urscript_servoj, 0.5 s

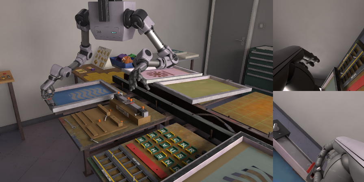R joints -29 20 108 -3 -47 37, 319 -396 36, -1 1 -100, 94 -35 -1, 4, tips 15 33 108, 22 59 109, 5 44 66, -11 40 59, -27 39 53. L joints -24 35 132 -10 -51 4, 427 413 282, 42 53 -74, -90 36 -26, 96, tips 15 12 123, 26 -105 124, 5 -106 125, -16 -106 122, -40 -102 103. Torso joints 707. Base. Camera 1361 842 668, -84 -40 -36, -43 90 0
servoj([-0.5006, 0.3460, 1.8855, -0.0584, -0.8220, 0.6396]) # right
rq_move(245) # right
set_thumb([0.015, 0.033, 0.108]) # right
set_index([0.022, 0.059, 0.109]) # right
set_middle([0.005, 0.044, 0.066]) # right
set_ring([-0.011, 0.040, 0.059]) # right
set_little([-0.027, 0.039, 0.053]) # right
servoj([-0.4170, 0.6131, 2.3067, -0.1821, -0.8979, 0.0675]) # left
rq_move(0) # left
set_thumb([0.015, 0.012, 0.123]) # left
set_index([0.026, -0.105, 0.124]) # left
set_middle([0.005, -0.106, 0.125]) # left
set_ring([-0.016, -0.106, 0.122]) # left
set_little([-0.040, -0.102, 0.103]) # left
set_torso([0.707])
set_base([0.000, 0.000, 0.0000])

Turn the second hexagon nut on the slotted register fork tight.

servoj([-0.5203, 0.6234, 1.8971, 0.6901, -0.6865, -0.2124]) # right
rq_move(246) # right
set_index([0.022, 0.059, 0.110]) # right
set_middle([0.005, 0.044, 0.072]) # right
set_ring([-0.011, 0.040, 0.065]) # right
set_little([-0.027, 0.037, 0.058]) # right
servoj([-0.4167, 0.6109, 2.3066, -0.1842, -0.8980, 0.0656]) # left
